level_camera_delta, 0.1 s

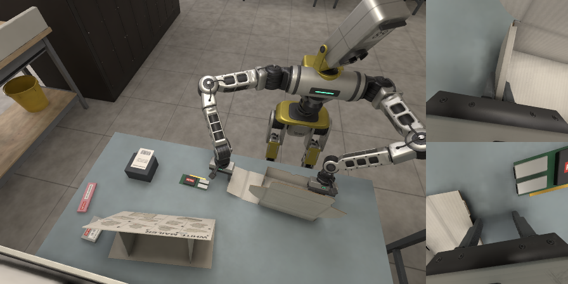R 30 990 547, 0 100 0, -95 0 32, 65. L 448 985 401, -15 88 -45, -95 0 31, 10. Base. Camera 1008, -1 79 61, 100 1 0

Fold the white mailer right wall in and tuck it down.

R514490494500500500506 L500519500498501501498 B500500500
